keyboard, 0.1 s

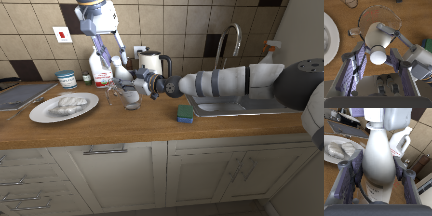R -153 158 482, -84 5 54, 47 -41 78, 54. L -157 79 444, 6 91 41, 100 -5 -2, 45. Camera 321, 0 53 85, 100 0 0

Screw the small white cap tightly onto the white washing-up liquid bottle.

R> x9 L> k1 q10 l5
